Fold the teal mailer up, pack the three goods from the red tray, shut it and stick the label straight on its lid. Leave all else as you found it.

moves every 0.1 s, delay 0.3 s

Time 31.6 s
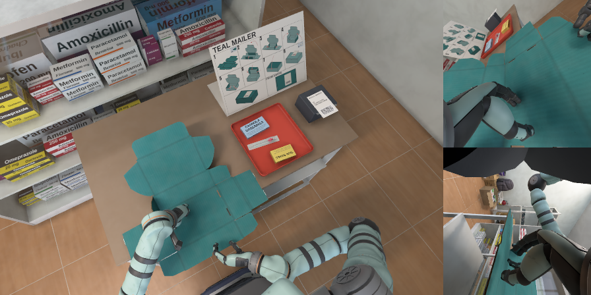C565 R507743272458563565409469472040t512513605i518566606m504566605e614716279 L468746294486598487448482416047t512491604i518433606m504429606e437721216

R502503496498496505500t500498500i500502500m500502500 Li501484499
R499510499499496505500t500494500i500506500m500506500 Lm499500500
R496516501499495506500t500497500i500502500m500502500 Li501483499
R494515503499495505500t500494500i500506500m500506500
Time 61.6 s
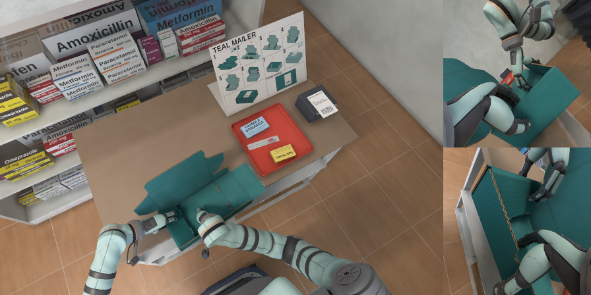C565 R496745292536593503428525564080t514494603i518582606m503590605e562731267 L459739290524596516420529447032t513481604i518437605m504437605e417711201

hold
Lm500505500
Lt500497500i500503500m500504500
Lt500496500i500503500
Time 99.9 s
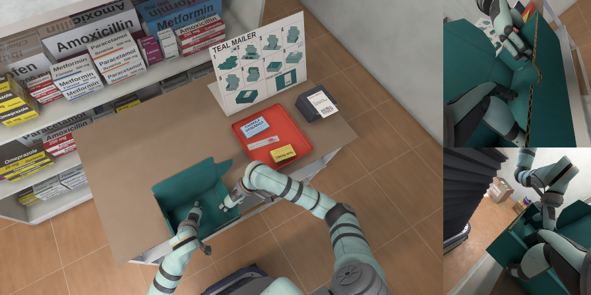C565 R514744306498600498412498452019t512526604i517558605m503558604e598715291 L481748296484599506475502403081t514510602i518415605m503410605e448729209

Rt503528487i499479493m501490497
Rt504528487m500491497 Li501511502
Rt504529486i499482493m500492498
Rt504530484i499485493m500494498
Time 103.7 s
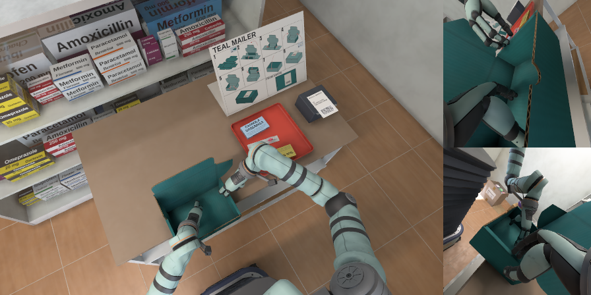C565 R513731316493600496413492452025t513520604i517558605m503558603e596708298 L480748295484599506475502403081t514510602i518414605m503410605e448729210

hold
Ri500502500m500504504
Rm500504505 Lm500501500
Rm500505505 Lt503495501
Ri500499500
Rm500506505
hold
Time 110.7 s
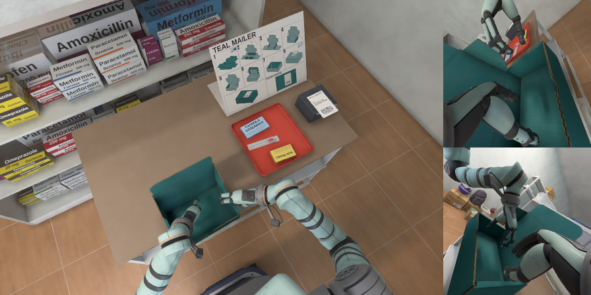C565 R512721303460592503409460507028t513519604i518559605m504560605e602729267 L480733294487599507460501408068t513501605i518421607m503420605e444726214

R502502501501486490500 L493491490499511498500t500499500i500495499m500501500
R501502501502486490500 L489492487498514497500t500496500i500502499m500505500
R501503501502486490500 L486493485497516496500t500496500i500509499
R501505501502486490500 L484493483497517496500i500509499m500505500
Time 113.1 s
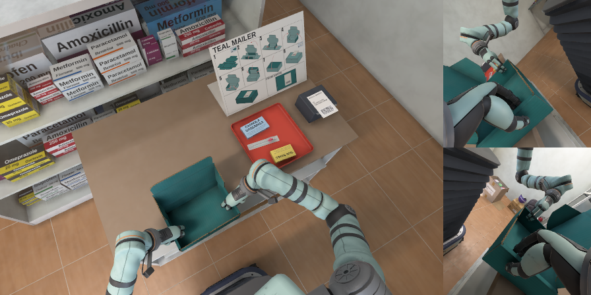C565 R515736305497600498409496458013t513527605i518552605m504553605e599716290 L467737278503600501416503445015t513475605i517448605m504448605e430722202

Ri500497500 Lt500501499i500505500m500505500
Rt501509497i500496498m500499499 Li500505500m500501500
Rt501516495i499493497m500498498 Lt501493498i500503498m500502498
Rt502521493i499490495m500496497 Lt501486497i500506497m500503498
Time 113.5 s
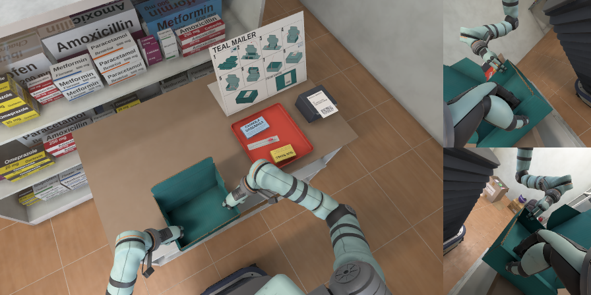C565 R515736305497600498409496458008t513527605i518547606m504548606e599716290 L467737278503600501416503445009t512474605i518453606m504453606e430722202

Rt502519493 Lt502481494i499509495m500505497
Ri499489495m500494497 L500499499
Lm500506498
Rt502517494
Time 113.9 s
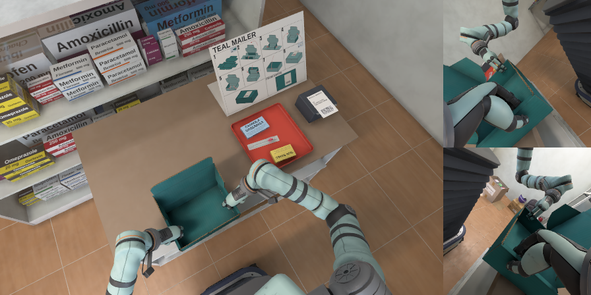C565 R515736305497600498409496458005t512530605i517546606m503548606e599716290 L467737278503600501416503445006t513473604i518455605m504454605e430722202

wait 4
R500498499
L500498499
hold
hold
R498499503500499500500 L498499502500499500500
R494499509500498500500 L496500506500498500500
R490499517500497500500 L493500512500497500500
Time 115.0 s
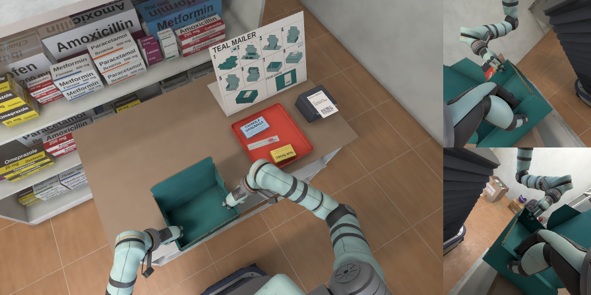C565 R515736305497600498409496458005t512530605i517546605m503548605e599716290 L467737278503600501416503446005t513472604i517455605m503454606e430722202

R486499523500496500500 L490499517500496500500
R485499525501496500500 L489499519501496500500
R485499525501496500500 L490499518501496500500e505499513
R489499519500497500500 L493499513500496500500
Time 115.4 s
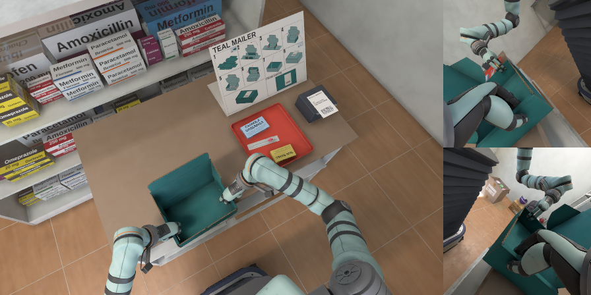C565 R512736311497600497411496454005t512530605i517546605m503548605e595714292 L464737282503600501418503443005t513472604i517455605m503454606e430721204

R493499511500498500500 L495499509
R496499505 Lt501484494
hold
hold
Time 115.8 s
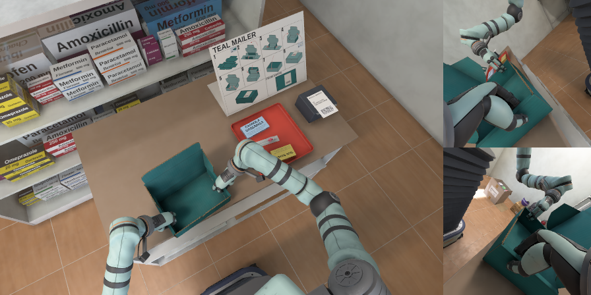C565 R506736320497600497414496449005t512530605i517546605m503548605e586711298 L460737289503600502421503438005t513472604i517455605m503454606e430720209

hold
B502497500
B508488500
R501499501 B516475500
L503500504 B523464500
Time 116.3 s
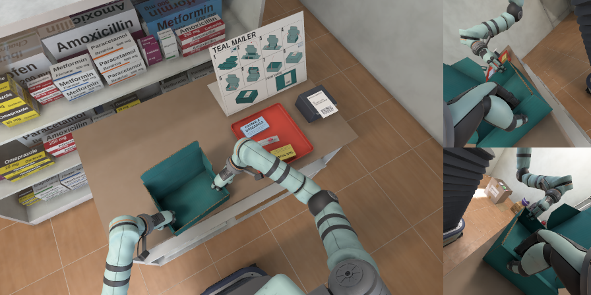C565 R505737321497600497414496449005t512530605i517546605m503548605e584710299 L460737290503600502422503438005t512472604i517455605m503454606e430720209

B528457499
B529455499
B527458500
B522465500
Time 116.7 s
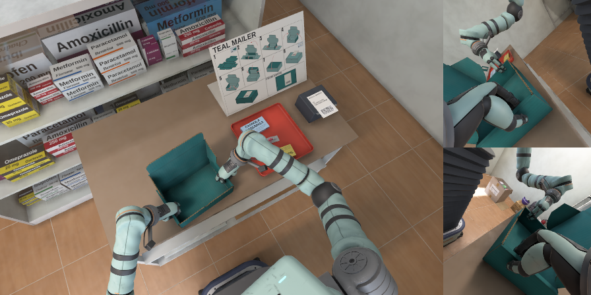C565 R509736328498600498414497449005t512530605i517546605m503548605e590710309 L463737297503600502422504438005t512472604i517455605m503454606e437720220

B516475500
B508488500
hold
hold
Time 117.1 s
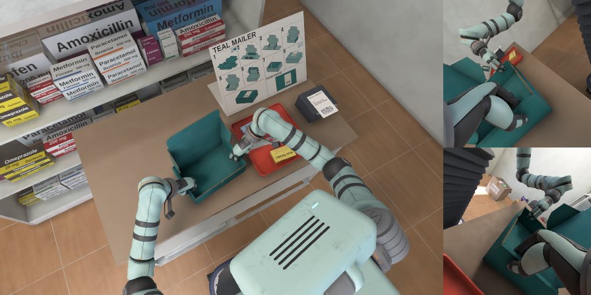C565 R522737351497600497414496449005t512530605i517546605m503548605e601710328 L477737320503600501421503438005t512472604i517455605m503454605e447720239

hold
hold
hold
Li500508497m501506497
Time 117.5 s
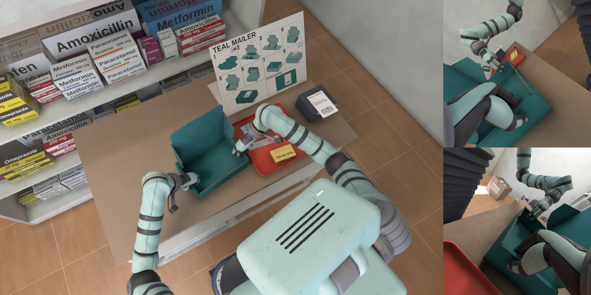C565 R523736354497600498414497449005t512530605i517546605m503548605e603710331 L478737322503600502421504438005t512472604i517455605m503454606e449720242

hold
hold
Rt501511497i500494498m500497499 L500499499
Rt500502500i500499500m500499500
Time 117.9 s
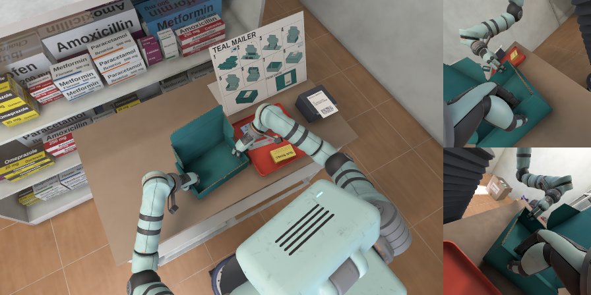C565 R524736354497600497414496449005t512530605i517546605m503548605e603710331 L478737322503600502421503438005t512472604i517455605m503454605e449720242

Rt500499500i500501500m500501500
Rt500499500i500501500m500502500
Rt500498500i500502500m500502500
Rt500498500i500503500m500503500
Rt501493499i500508499m500507499
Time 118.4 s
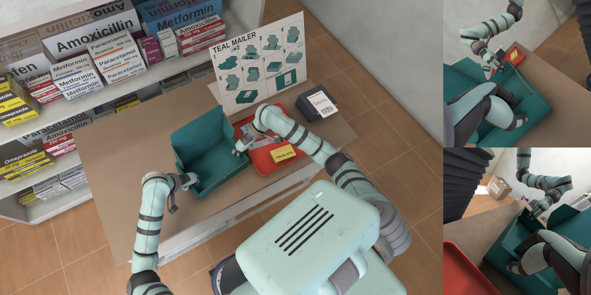C565 R524736354497600497414496449008t511528605i517547606m503549606e603710331 L478737322503600502421503438005t512472604i518455605m504454605e449720242

Ri500508500m500506500
Rt501496499i501506500
hold
R500493499t500497500i501504500m501504500
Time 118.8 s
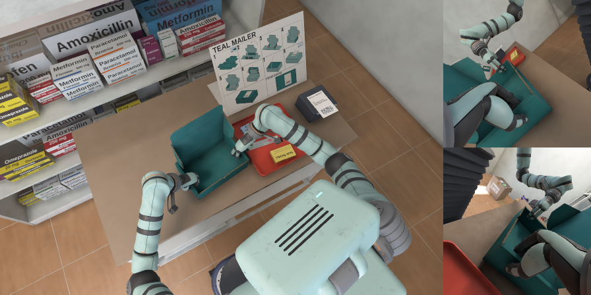C565 R524737354497600497414496449016t512524605i517552605m503554605e603710331 L478737322503600502421503438005t512472604i518455605m504454605e449720242

R500480499
R502473500500502500500i500504500m500504500
R507477502500508499500t500497500i500503500m500503500
R511483503501513499500
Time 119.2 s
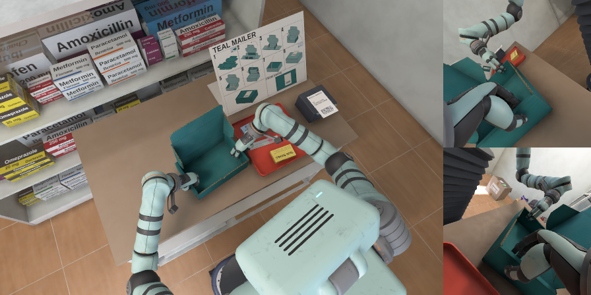C565 R523734354497600497414496449025t512520604i518558605m503558605e603710332 L478737322503600502421503438005t512472604i518455605m504454605e449720242

R512489504501516499500
R512492505501517499500t501497500i500503500m500503500
R512494505501517499500e513502495
R511496504500517499500e511503494
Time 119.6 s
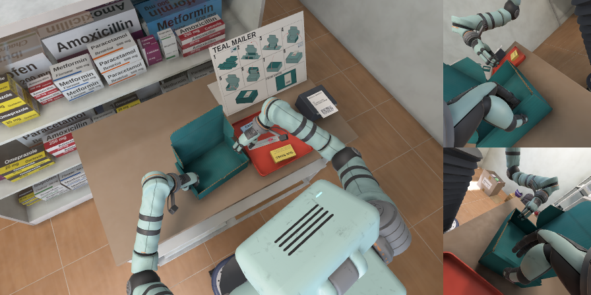C565 R527726355498600499407498462031t512517604i518561605m503562605e608705334 L478737322503600502421503438005t512472604i518455605m504454606e449720242

R509497504500518499500e511503495
R507498504500518499500t500496500i500504500m500504500
R506499505500517500500t500495500
R504499505501517500500
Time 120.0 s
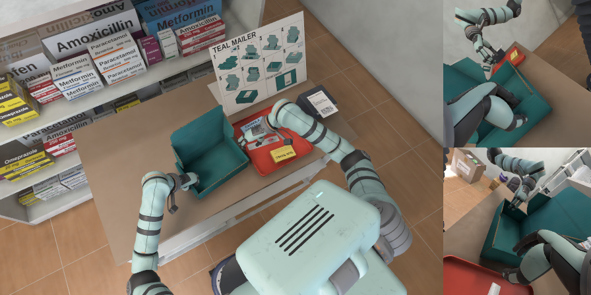C565 R531724357499600500401499485036t513515604i518564605m503564605e614706332 L478737322503600502421503438005t512472604i518455605m504454606e449720242

R502499504501518500500t500496500i500504500m500504500
R501499504500518500500t500497500
R500500504500517500500t500496500i500504500m500504500
R500500505500517500500i500503500e496505497
